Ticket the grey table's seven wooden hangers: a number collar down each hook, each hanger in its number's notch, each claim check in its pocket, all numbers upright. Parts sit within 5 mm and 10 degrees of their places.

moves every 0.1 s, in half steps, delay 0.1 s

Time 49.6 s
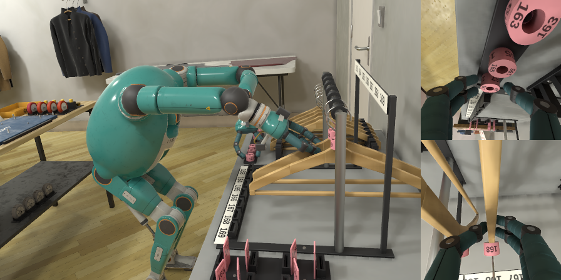C519 R559588470582557488517496598006t500489645i512512646m488512646e443555509 L527637587501584446600500502039t500528645i512473646m488473646e536578692

Rt500499500i500501500m500501500 Lt500493498i500505499m500505499
Rt500498500i500502500m500502500 Lt500498500i500502500m500502500
Rt500497499i500503500m500503499 Lt500496501i500504501m500504501
Rt500497499i500504499m500504499 Lt500497501i500503501m500503501
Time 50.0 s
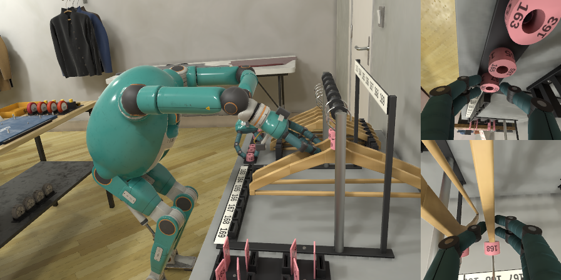C519 R559588470582556488518496598012t500485645i512514647m488514646e443555509 L527637587501584446600500502029t500523646i512477647m488477647e536578692

Rt500495500i500505500m500505500 Li500504500m500504500
Rm500503500 Lt500493497i500505498m500505498
Lt500484494i500512496m500512496
Ri500501500m500501500 Lt500479491i500515494m500515494
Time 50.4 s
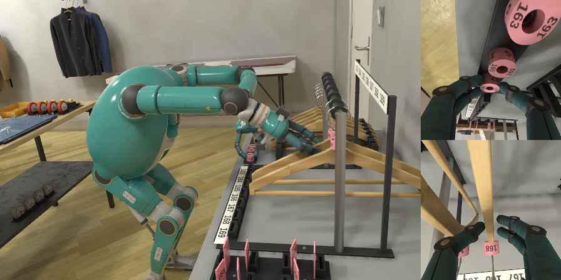C519 R559588470582556488517496598020t500481646i512518647m488518646e443555509 L527637587501584446600500502025t500520645i512479646m488479646e536578692

Lt500482492i500514495m500514495
Lt500482493i500515495
Lt500483494
hold
